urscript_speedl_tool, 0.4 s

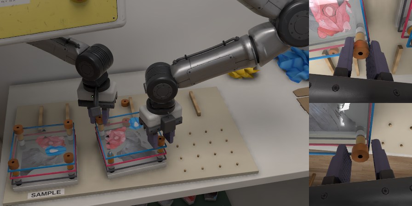R 14 722 815, 0 100 0, 88 0 47, 34. L -151 721 905, 0 100 0, -99 0 10, 22. Base. Camera 1628, 0 60 80, 100 0 0

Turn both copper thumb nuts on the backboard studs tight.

speedl(in_tool([0.001, -0.002, 0.000, -0.01, 0.01, -2.26]), a=5) # right
rq_move(163) # right
speedl(in_tool([0.003, -0.001, -0.004, 0.02, 0.00, -1.52]), a=5) # left
rq_move(162) # left
set_base([0.000, 0.000, 0.000])
